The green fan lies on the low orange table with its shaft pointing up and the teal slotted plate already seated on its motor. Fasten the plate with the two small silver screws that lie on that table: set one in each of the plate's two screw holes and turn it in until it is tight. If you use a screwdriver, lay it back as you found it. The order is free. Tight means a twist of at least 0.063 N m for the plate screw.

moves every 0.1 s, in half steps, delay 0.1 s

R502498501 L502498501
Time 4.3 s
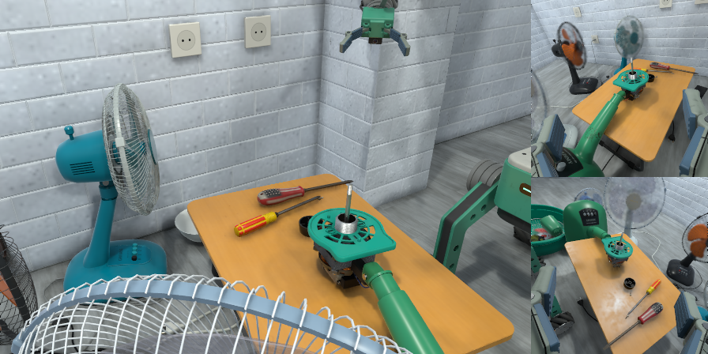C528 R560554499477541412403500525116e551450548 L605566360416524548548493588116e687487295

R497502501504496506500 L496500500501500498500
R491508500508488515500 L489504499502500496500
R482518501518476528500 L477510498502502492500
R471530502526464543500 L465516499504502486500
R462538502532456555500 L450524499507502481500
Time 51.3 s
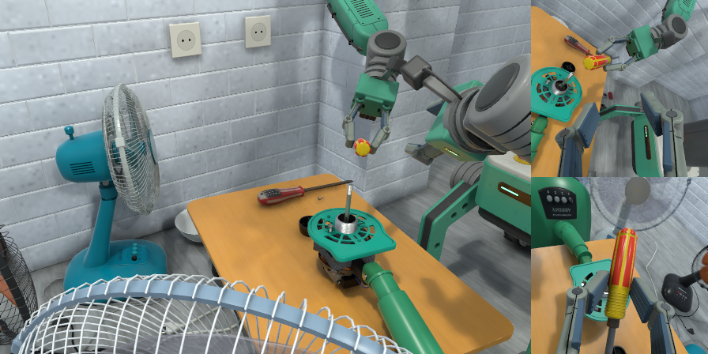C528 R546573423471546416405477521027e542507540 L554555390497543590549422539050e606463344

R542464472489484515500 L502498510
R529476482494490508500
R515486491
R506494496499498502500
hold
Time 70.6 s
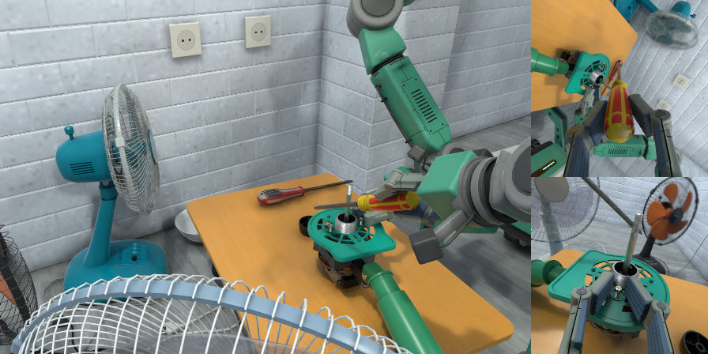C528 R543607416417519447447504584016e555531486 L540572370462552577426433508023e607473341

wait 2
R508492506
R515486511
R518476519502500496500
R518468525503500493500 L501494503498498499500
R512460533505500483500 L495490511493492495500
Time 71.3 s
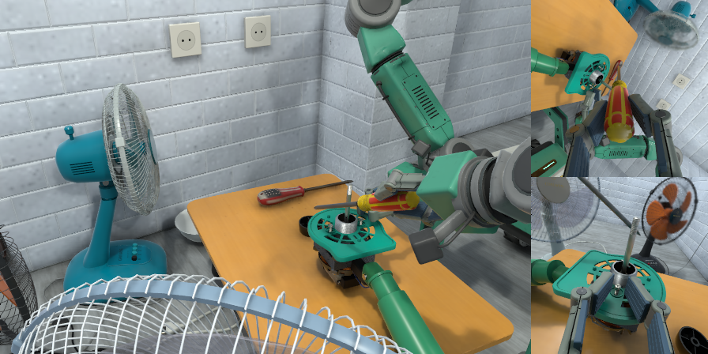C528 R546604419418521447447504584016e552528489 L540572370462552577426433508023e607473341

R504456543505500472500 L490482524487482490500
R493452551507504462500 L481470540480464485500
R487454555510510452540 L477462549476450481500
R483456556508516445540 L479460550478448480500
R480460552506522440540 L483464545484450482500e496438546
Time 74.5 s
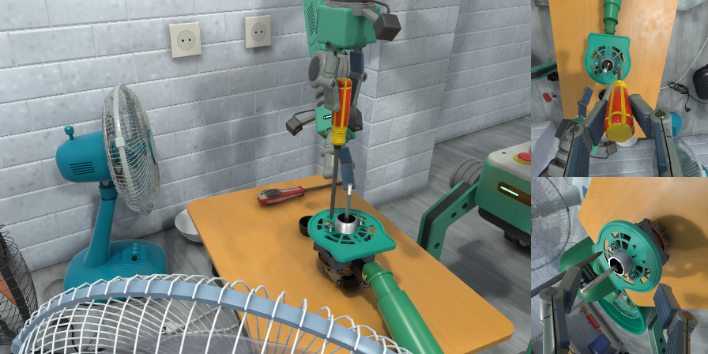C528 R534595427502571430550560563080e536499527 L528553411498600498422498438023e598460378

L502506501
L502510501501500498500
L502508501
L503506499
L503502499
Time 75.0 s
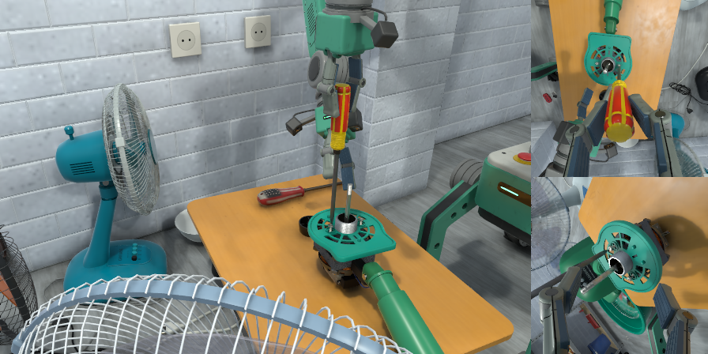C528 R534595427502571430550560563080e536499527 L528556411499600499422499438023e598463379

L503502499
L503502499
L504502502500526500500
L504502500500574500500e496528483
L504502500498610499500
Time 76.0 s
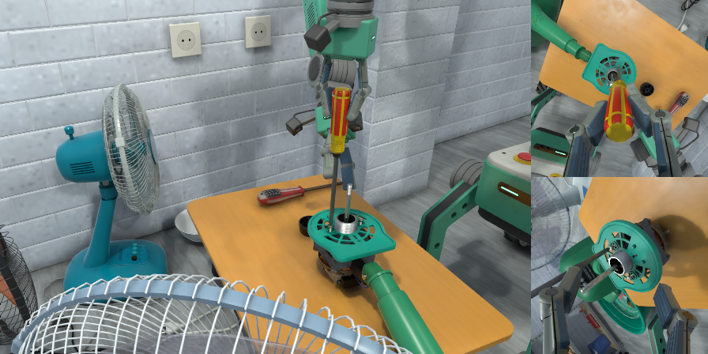C528 R534595427502571430550560563080e536499527 L529557411499600499422499562023e598469372

L505502498499624497500
L505502498499624497500
L505502498499624497500
L504502495499624497500
L504502495499624497500
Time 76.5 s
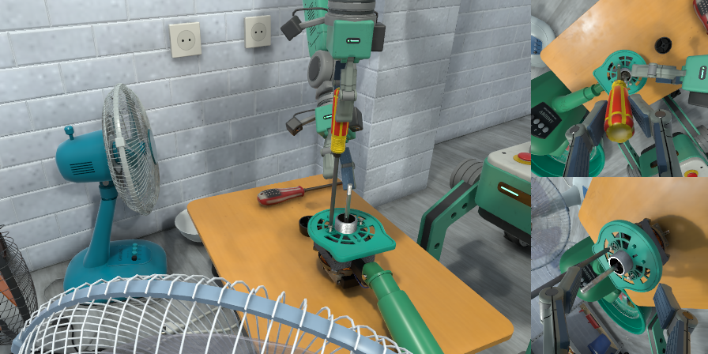C528 R534595427502571430550560563080e536499527 L529557411499600499522501597023e598473369

L502502494499624497500
L502502496499624497500
L502502496499624497500
L501502498499624497500
L503502499499624497500
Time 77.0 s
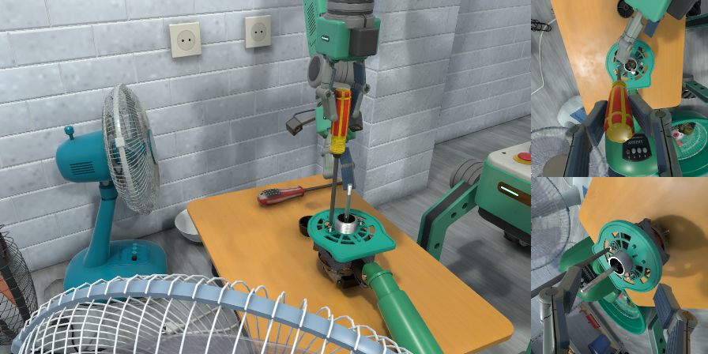C528 R534595427502571430550560563080e536499527 L528557410500600499599500511023e598476368

L503502499498624499500e496512509
L503502499498624499500
L500502500499624497500
L500502500499624497500
L502498501498598499500
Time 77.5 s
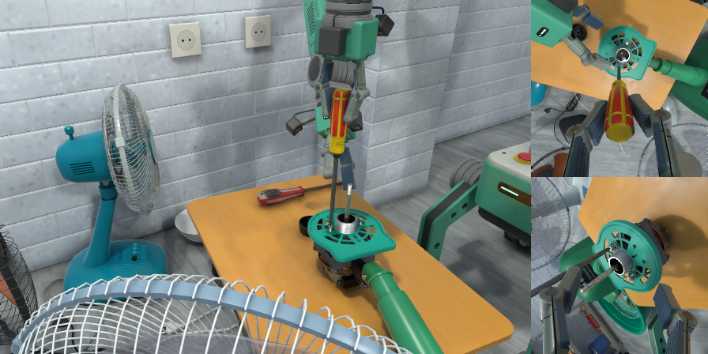C528 R534595427502571430550560563080e536499527 L528557410499600499555500416023e598478368

L504492500498550499500
L503488499
hold
hold
hold
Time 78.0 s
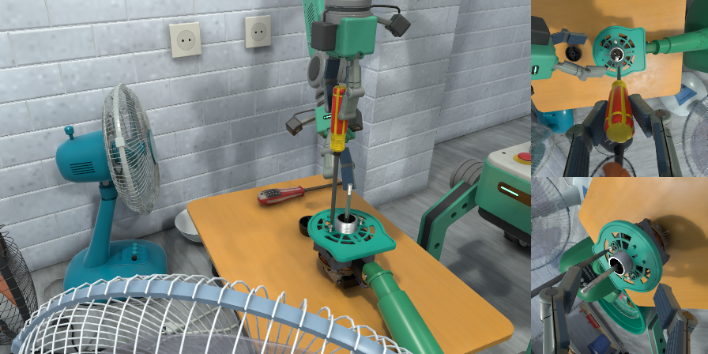C528 R534595426502571430550560563080e536499527 L528556410500600498544499410023e598478368

L504496500501450503500
L504496500501400503500
L504496500501380503500
L504496500502380501500
L504496500502378501500
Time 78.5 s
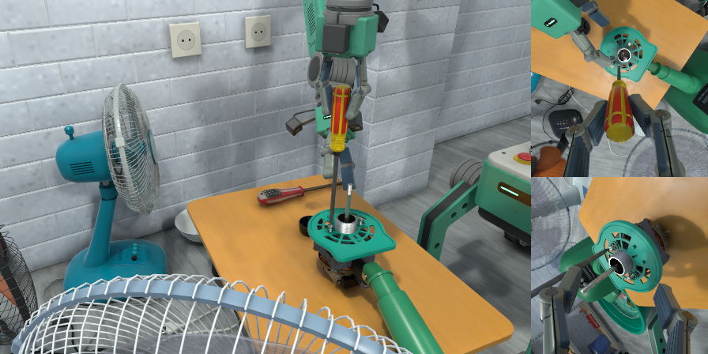C528 R534595427502571430550560563080e536499527 L528556410500600499595500468023e598477368

L503496497500376500500e499490513
L504496500500378500500
L504494502501378503500
L506498501501378503500
L504496500502378501500
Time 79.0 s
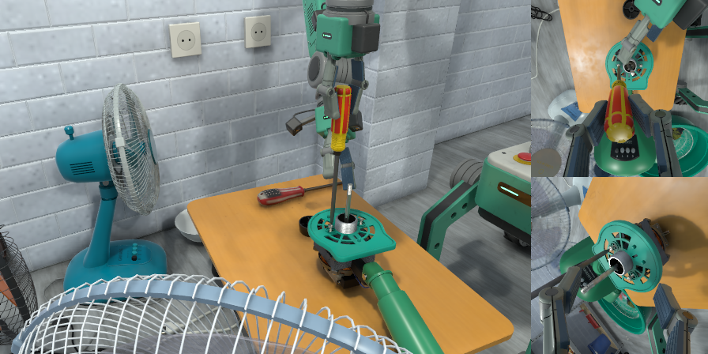C528 R534595426502571430550560563080e536499527 L529556410500600499562501579023e598473369

L504496502502378501500
L504496502500376500500
L504496502499376502500
L502496501501378503500
L502496501501378503500
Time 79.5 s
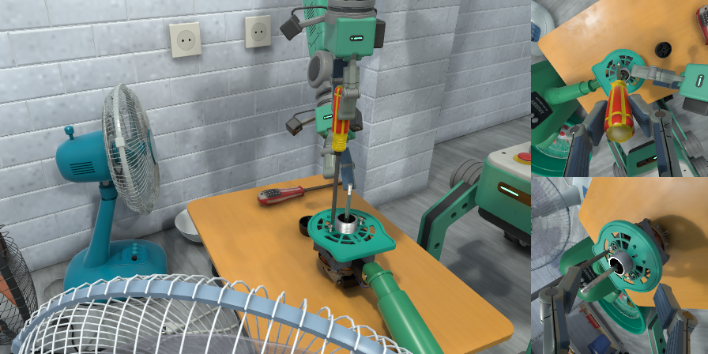C528 R534595427502571430550560563080e536499527 L529556411499600500466500594023e598470370

L502496501502378501500e497490518
L501496503502378501500
L499494502500378500500
L500496500500376500500
L500496500501378503500
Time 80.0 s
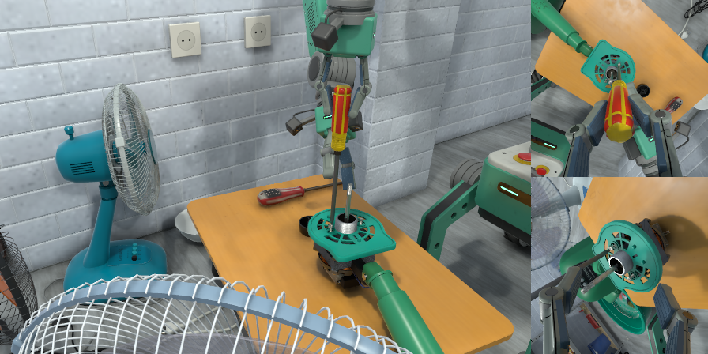C528 R534595426502571430550560563080e536499527 L529556411499600500401499510023e597467374

L501496498501378503500
L501498498502386501500
L500498500500426500500
hold
hold
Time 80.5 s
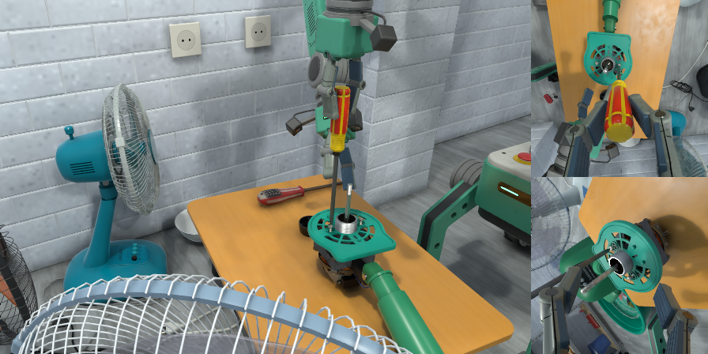C528 R534595427502571430550560563080e536499527 L528556411499600499422498438023e597465376

L503496497500500500500
hold
hold
L504498500499500502500
L504500500
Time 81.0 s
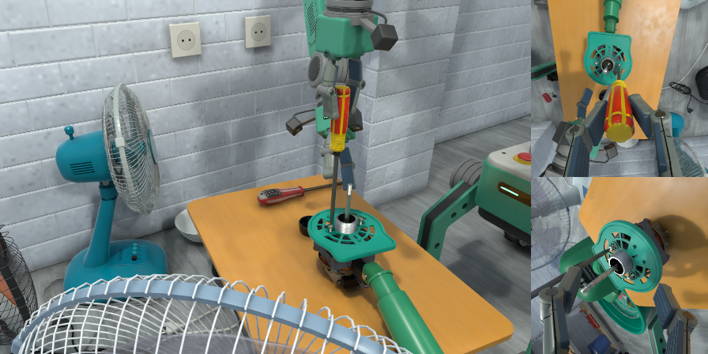C528 R534595426502571430550560563080e536499527 L528556411499600499422498438023e597464376

L503502499499508502500
L503502499500550500500
L504500500500594500500e499516491
L505500498500616500500
L504502500498622499500
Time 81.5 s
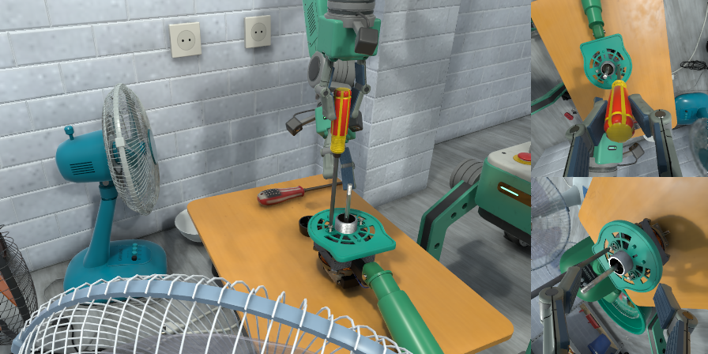C528 R534595427502572430550560563080e536499527 L529557411498600499400498500023e598466374

L503502497499624497500
L503502497501624498500
L503502497501624498500
L505502498500624500500
L503502497500622500500
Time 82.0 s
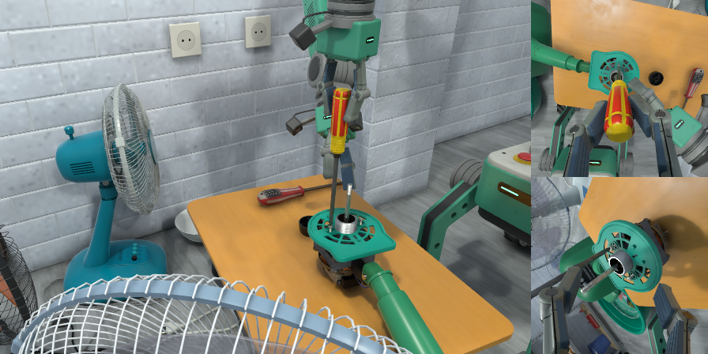C528 R534595427502571430550560563080e536499527 L529557411499600500448499585023e598471370

L503502497501622498500
L501502498499624497500e499522506
L503502499499624497500
L503502499498622499500
L503502499500622500500
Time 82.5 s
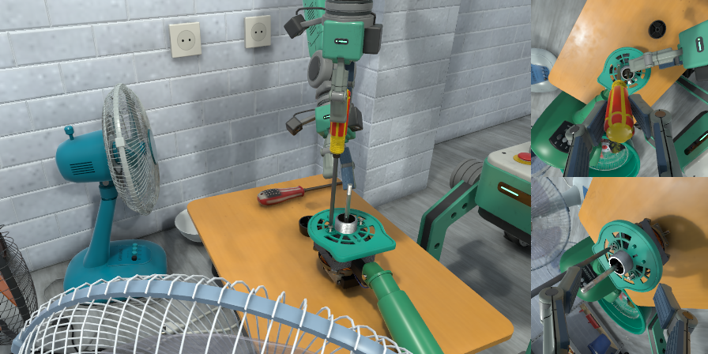C528 R534595426502571430550560563080e536499527 L529557410500600499554500584023e598474369

L501502498501624498500
L501502498499624497500
L502502501498624499500
L502502501498622499500
L502502501498622499500
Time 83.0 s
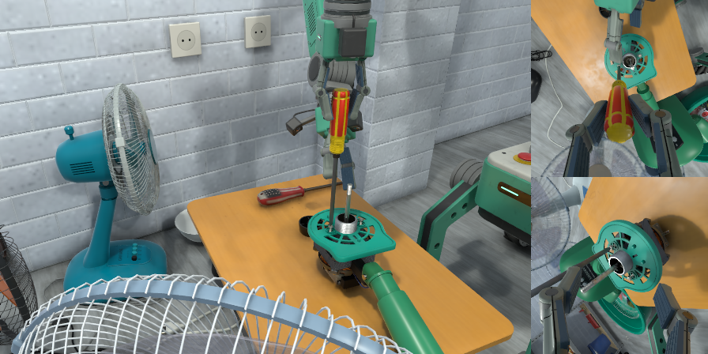C528 R534595426502571430550560563080e536499527 L528557410500600498599500488023e598477369

L502500501499622497500
L502496501499624497500
L502490501500608500500
L504488500500524500500
L503490497500434500500
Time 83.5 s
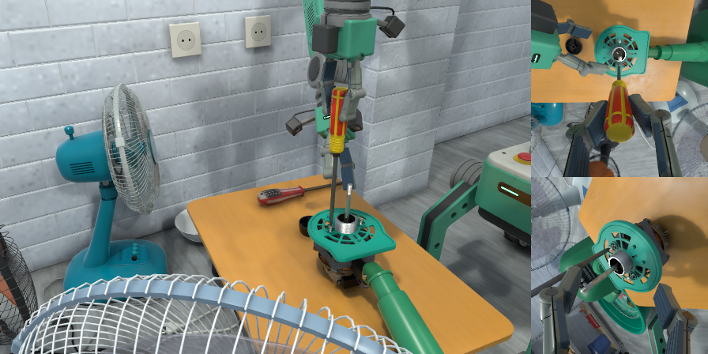C528 R534595427502571430550560563080e536499527 L528556410500600498558499419023e598478368

L503496499502388501500e497494512
L503496497501378503500
L505496498501378503500
L505496498502378501500
L503496497502378501500
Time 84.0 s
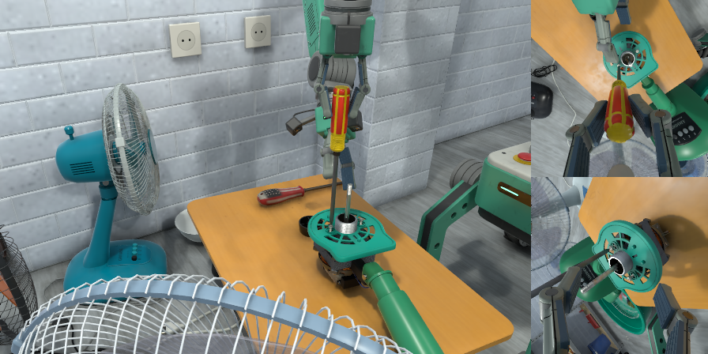C528 R534595427502571430550560563080e536499527 L528556410501600499599500512023e598476369

L504496500502378501500
L504496500499376502500
L504496500500376500500
L504496502502378501500
L504496500501378503500e498484510
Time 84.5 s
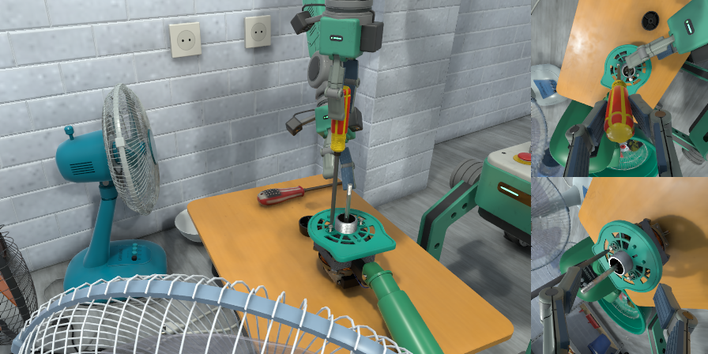C528 R534595427502571430550560563080e536499527 L529556410501600500532500595023e598474369

L504496502501378503500
L504496502502378501500
L504496502502378501500
L504496502500378500500
L501494503500378500500
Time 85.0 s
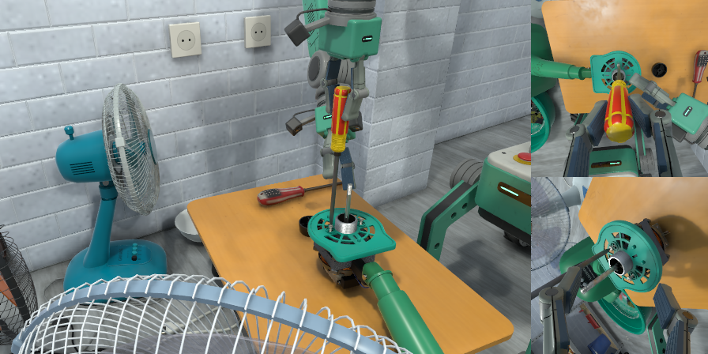C528 R534595427502571430550560563080e536499527 L529556411499600501429499570023e598469371

L501496503499378502500
L500496500501376503500
L502496501501376503500
L500498500502378501500
L500498500500386500500
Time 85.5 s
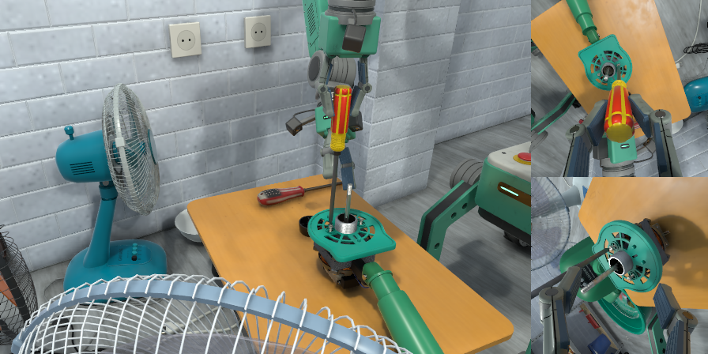C528 R534595426502571430550560563080e536499527 L529556411498600499406498466023e598465375

L501496498500428500500
L503496499499472502500
hold
L503496499
hold
L504496502
L506498502
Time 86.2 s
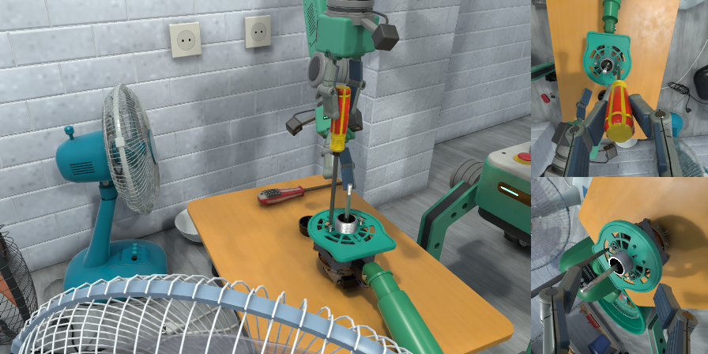C528 R534595427502571430550560563080e536499527 L528556411498600498422497438023e598464376

L504502502
L503504499500508500500
L503502497500550500500
L505500498500594500500
L505502498501618498500e499520487
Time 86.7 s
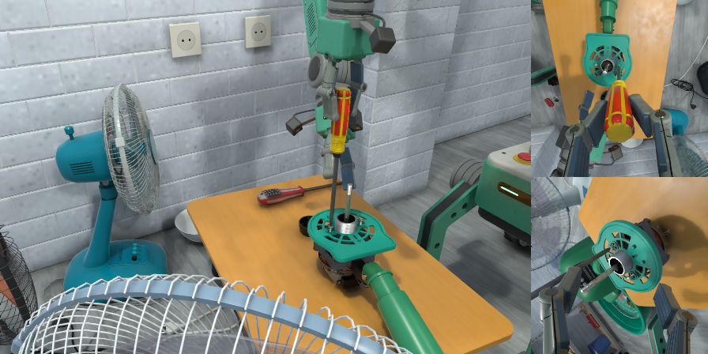C528 R534595427502571430550560563080e536499527 L529557411498600499409497458023e598466375

L503502497501622498500
L503502497501624498500
L503502497500624500500
L503502499500624500500
L503502497501624498500
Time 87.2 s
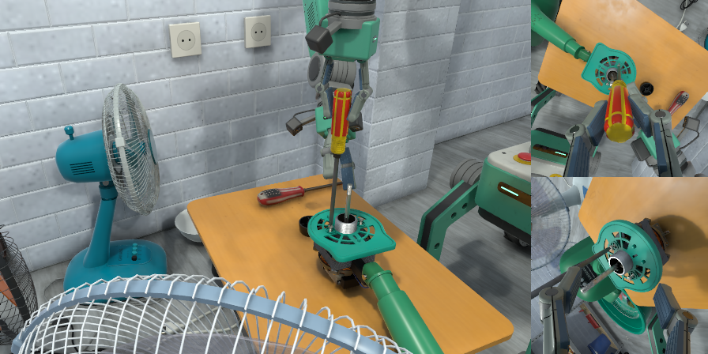C528 R534595426502571430550560563080e536499527 L529557411499600500430499571023e598470371

L503502497501624498500
L503502499501624498500
L503502499501624498500
L501502498501622498500
L501502498501622498500
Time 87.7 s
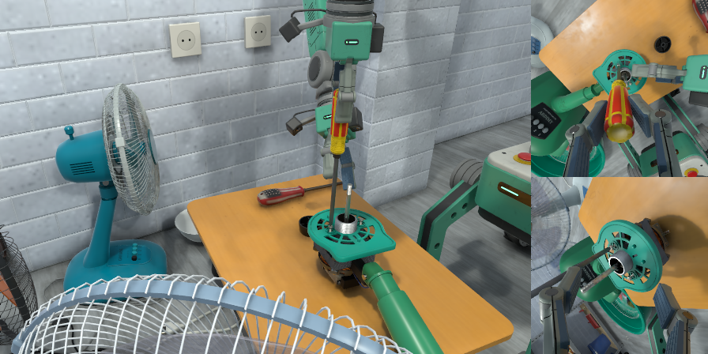C528 R534595427502571430550560563080e536499527 L529557410500600500523500597023e598474369

L500502500501624498500
L502502501501624498500
L502502501500624500500
L502502501501624498500
L502502501499624497500
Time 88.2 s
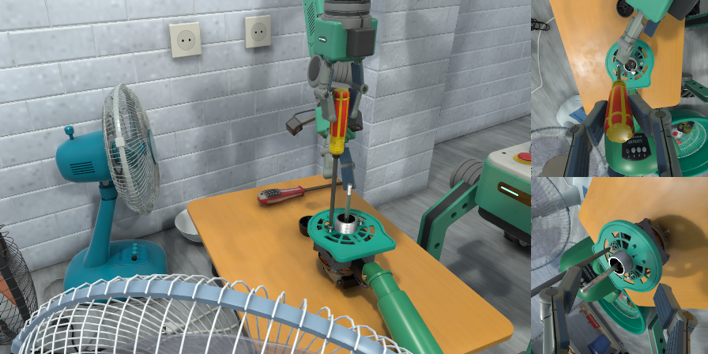C528 R534595427502571430550560563080e536499527 L528557410501600499598500522023e598478369

L504502502499624497500e501508509
L504500502499624497500
L504496502499624497500
L504490502499608497500
L503488499500524500500
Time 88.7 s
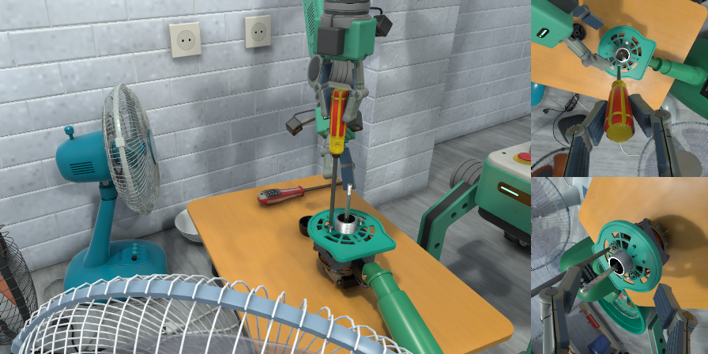C528 R534595427502572430550560563080e536499527 L528557411500600497556498417023e598478369

L501492498500432500500
L503496497502386501500
L505496498501378503500
L503496497501378503500
L503496499502378501500
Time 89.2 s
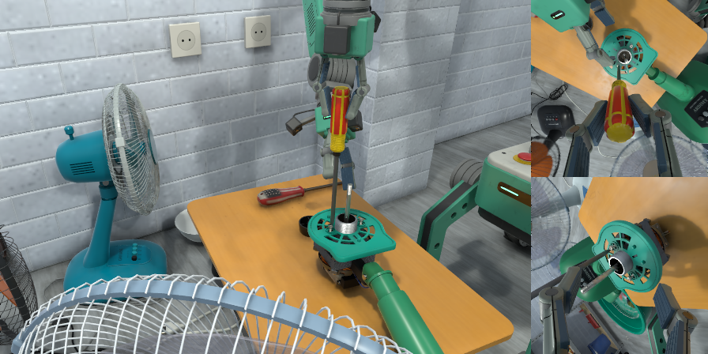C528 R534595426502571430550560563080e536499527 L528556410501600498600499490023e598477369

L503496497502378501500
L505496498499378502500e499488506
L504496500501378503500
L504494502501378503500
L505496498502378501500
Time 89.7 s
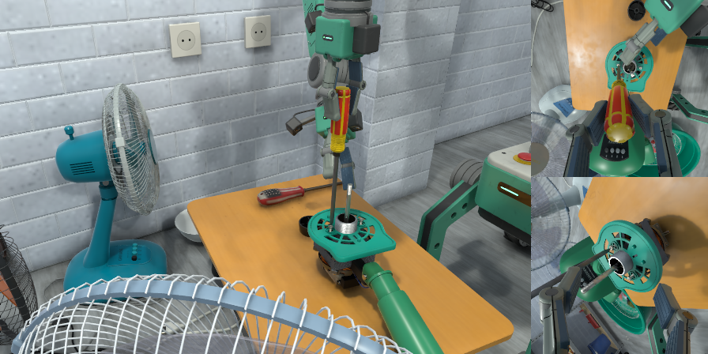C528 R534595427502571430550560563080e536499527 L529556410500600500562500579023e598474369

L504496500502376501500
L504496502502378501500
L504496502502378501500
L504496502500378500500e500486515
L504496502500376500500
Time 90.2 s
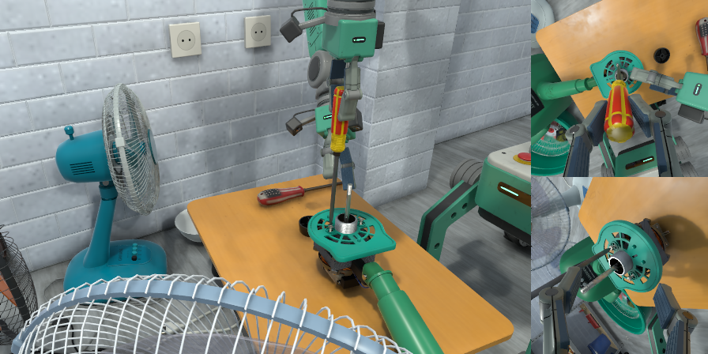C528 R534595426502571430550560563080e536499527 L529556410499600501456498590023e598470370

L503496503499376502500
L501494503501378503500
L502496501502378501500
L500496500502378501500
L500498500500378500500
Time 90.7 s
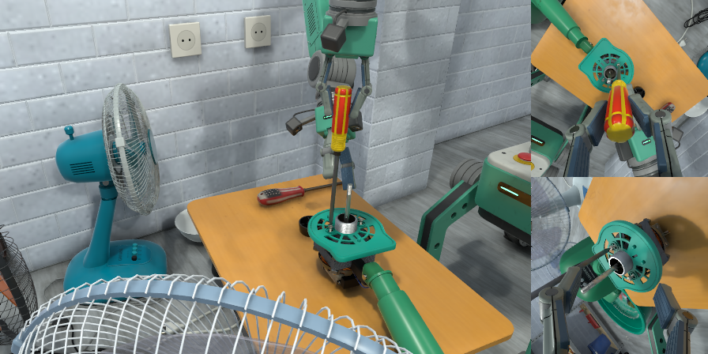C528 R534595427502571430550560563080e536499527 L529556411498600500401498488023e598466373

L500496500499386502500
L500496500499426502500
hold
L504498500500496500500
hold
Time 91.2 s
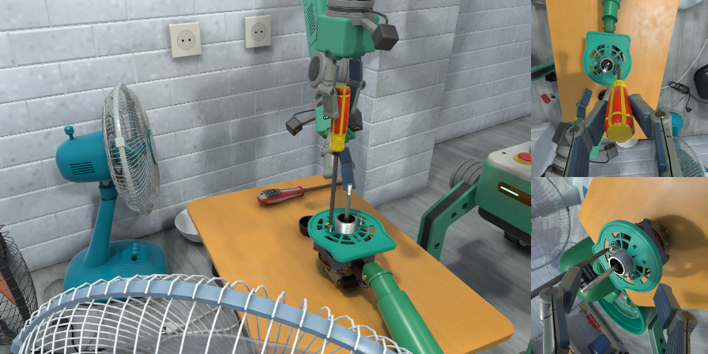C528 R534595427502571430550560563080e536499527 L528556411498600498422497438023e598464376

hold
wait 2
L501500498
L501504498500506500500
L503504499500548500500
L505500498500594500500e498516488
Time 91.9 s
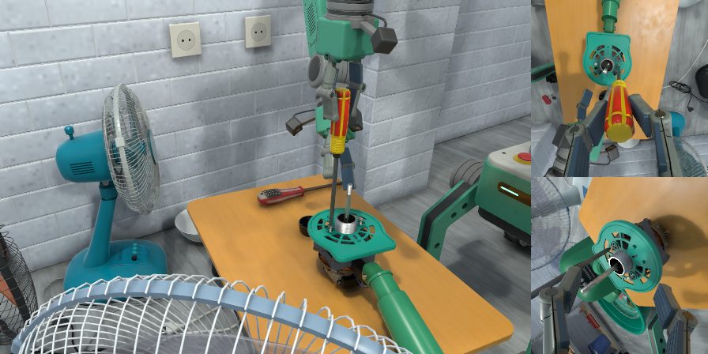C528 R534595427502571430550560563080e536499527 L528557411498600499414497449023e597465376

L505502498500618500500
L504502500498624499500
L503502497498626499500
L503502497501624498500
L503502497501624498500
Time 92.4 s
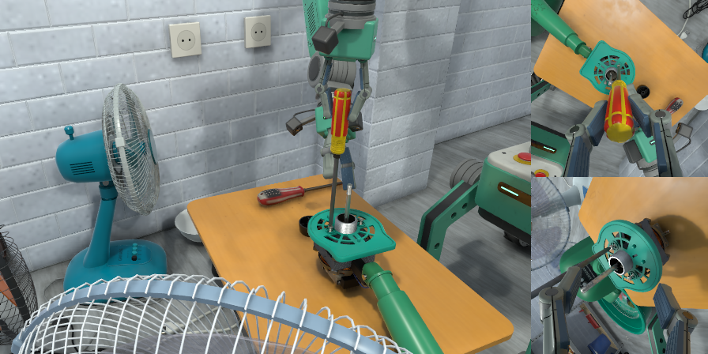C528 R534595427502571430550560563080e536499527 L529557411498600500415499553023e598469371

L503502497500624500500
L503502497501624498500
L503502497501624498500e497522503
L503502499499626497500
L503502499498626499500
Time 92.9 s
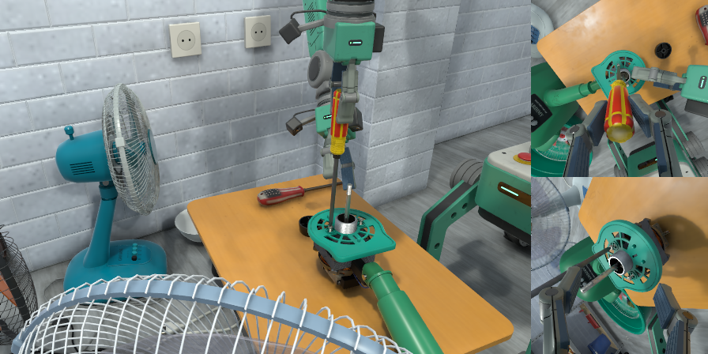C528 R534595426502571430550560563080e536499527 L529557410500600500511500599023e598473370

L501502498501624498500
L501502498501624498500
L500502500499624497500
L502502501498626499500
L502502501500624500500
